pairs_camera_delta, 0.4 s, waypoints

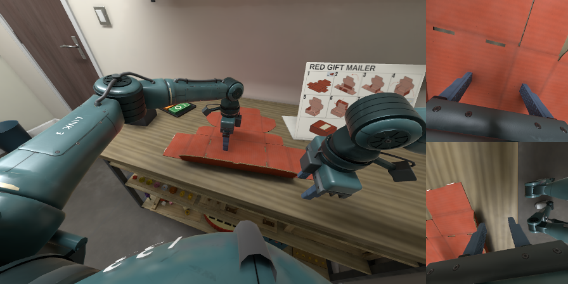R 230 106 353, 2 64 77, -20 76 -62, 44. L 60 -12 591, 1 74 67, 21 -65 73, 95. Base. Head 12 42. Camera 401, 0 -74 -67

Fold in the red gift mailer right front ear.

R: position x=+10 y=-3 z=+51 rotation rx=+1.4 ry=-0.2 rz=-0.2 grip=+12 | L: position x=-1 y=+14 z=+9 rotation rx=+0.0 ry=+0.2 rz=+0.4 grip=+1 | head pan=+0.0 tilt=-0.1
